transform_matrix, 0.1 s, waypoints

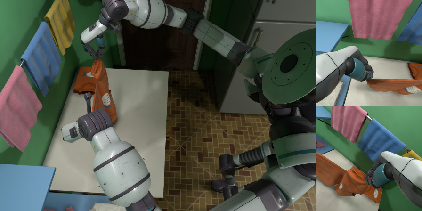R 859 -280 1230, -1 1 -100, 99 16 -1, 0, tips 19 48 154, 27 61 154, 6 61 155. L 865 52 1140, -3 -55 -84, -91 -33 25, 0, tips 20 -50 154, 30 -60 154, 5 -63 156. Base. Camera 559 520 1963, 1 -59 -81, -100 -4 1
right matrix: -0.163 0.987 -0.008 0.859 0.987 0.163 0.007 -0.280 0.008 -0.007 -1.000 1.230; gripper: 0.000; thumb: 0.019 0.048 0.154; index: 0.027 0.061 0.154; middle: 0.006 0.061 0.155
left matrix: 0.411 -0.911 -0.032 0.865 -0.771 -0.328 -0.546 0.052 0.487 0.249 -0.837 1.140; gripper: 0.000; thumb: 0.020 -0.050 0.154; index: 0.030 -0.060 0.154; middle: 0.005 -0.063 0.156
base: 0.000 0.000 0.000

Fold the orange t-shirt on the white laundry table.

right matrix: -0.152 0.988 -0.001 0.907 0.988 0.152 -0.003 -0.283 -0.003 -0.002 -1.000 1.241; thumb: 0.025 0.078 0.142; index: 0.029 0.042 0.146; middle: 0.007 0.052 0.150
left matrix: 0.413 -0.910 -0.015 0.913 -0.786 -0.349 -0.510 0.049 0.459 0.222 -0.860 1.148; thumb: 0.024 -0.079 0.142; index: 0.029 -0.043 0.146; middle: 0.007 -0.052 0.150
